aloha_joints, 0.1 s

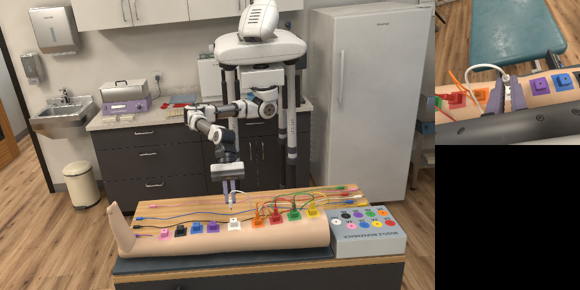R joints 71 96 -86 97 -108 51 34, 895 -192 1065, 75 2 -66, 2 -100 0, 11. Torso joints 665. Base. Camera 1872 -174 1712, -91 -4 -42, 0 100 -9
[1.234, 1.683, -1.496, 1.691, -1.878, 0.884, 0.593, 0.10, 0.665, 0.000, 0.000, 0.000]

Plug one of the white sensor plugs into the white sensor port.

[1.221, 1.657, -1.522, 1.683, -1.931, 0.862, 0.622, 0.00, 0.665, 0.000, 0.000, 0.000]
